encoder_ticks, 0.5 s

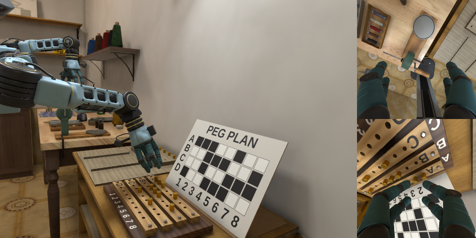R joints 103 124 -115 118 -127 67 153, 290 -611 106, 21 -38 -90, 87 50 -1, 23, tips 19 -19 131, 19 20 131, -19 19 131, -19 -19 131. L joints 117 31 -97 88 -67 97 -32, 479 110 340, 0 0 -100, 0 -100 0, 112, tips 19 66 131, 19 -66 131, -19 -66 131, -19 66 131. Torso joints 663. Base. Camera -326 -1101 383, 83 54 -15, 55 -84 4
3218,3458,738,3385,605,2815,3788,23,19,-19,131,19,20,131,-19,19,131,-19,-19,131,3379,2395,939,3050,1285,3154,1679,112,19,66,131,19,-66,131,-19,-66,131,-19,66,131,663,0,0,2048

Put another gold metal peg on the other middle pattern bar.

3247,3233,667,3395,610,2801,3854,22,19,-19,131,19,20,131,-19,19,131,-19,-20,131,3378,2396,939,3052,1285,3153,1679,112,19,66,131,19,-66,131,-19,-66,131,-19,66,131,664,0,0,2048
